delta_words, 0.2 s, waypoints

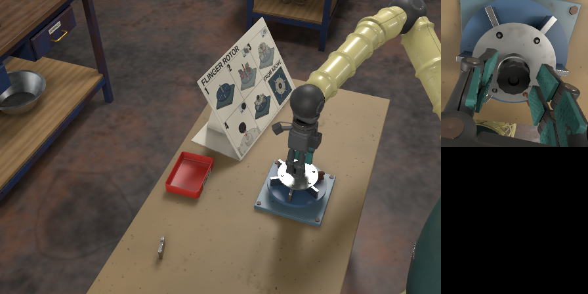R 203 1082 1023, 0 100 0, 51 0 86, 50. Base. Camera 2030, -1 70 71, 100 2 0

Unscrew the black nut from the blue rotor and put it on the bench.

R left 1 cw 27
